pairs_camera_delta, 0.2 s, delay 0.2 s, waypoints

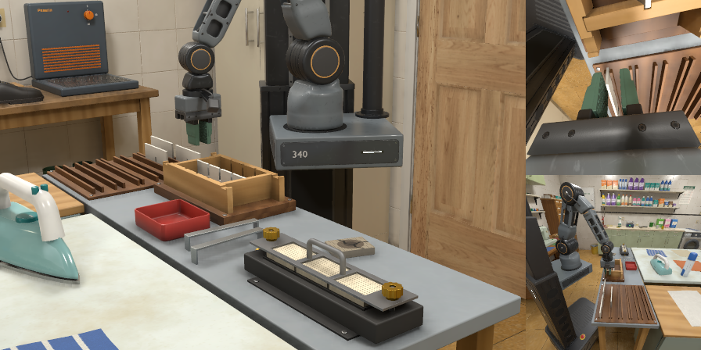R -149 -85 1665, 1 96 26, -82 16 -55, 20. Base. Camera 460, -2 -96 -27

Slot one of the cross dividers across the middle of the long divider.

position x=-21 y=+9 z=+65 rotation rx=+0.3 ry=-0.1 rz=+0.4 | base forward=+1 left=+0 turn_left=+0.1
